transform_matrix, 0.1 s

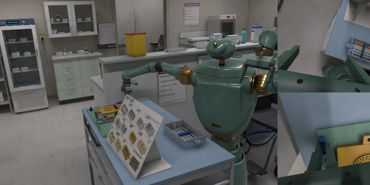R 133 -781 34, 6 -3 -100, 42 91 0, 10. L 477 262 389, 41 -17 -89, -38 -93 1, 110. Base. Camera 1574 504 679, -75 -60 -29, -61 79 -5
right matrix: -0.905 0.421 0.057 0.133 0.421 0.907 -0.025 -0.781 -0.062 0.001 -0.998 0.034; gripper: 0.010
left matrix: 0.829 -0.379 0.411 0.477 -0.336 -0.925 -0.174 0.262 0.446 0.007 -0.895 0.389; gripper: 0.110
base: 0.000 0.000 0.000

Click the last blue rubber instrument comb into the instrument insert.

right matrix: -0.913 0.402 0.063 0.135 0.401 0.916 -0.026 -0.777 -0.068 0.002 -0.998 0.069; gripper: 0.000
